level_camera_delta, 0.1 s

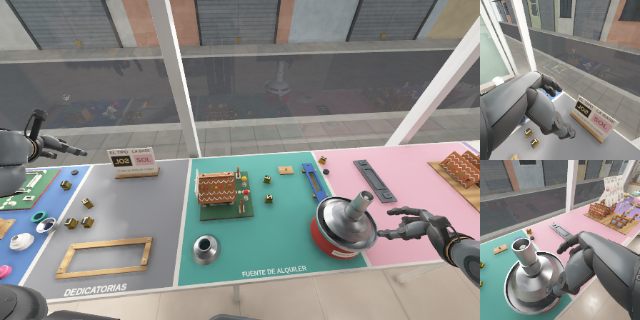R 412 502 237, -41 82 39, 76 8 64, 45, tips 17 4 124, 27 88 125, 6 44 75, -13 40 67. L -525 402 434, 22 81 54, 93 0 -37, 80, tips 17 2 124, 28 -95 125, 6 -95 124, -13 -40 67. Base. Camera 729, 0 72 69, 100 0 0

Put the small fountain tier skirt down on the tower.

R484460509499492499495t500501500i500501500m500499500r500500501 L500500500500500500501t500500500i500500500m500500500r500500500 B500500500
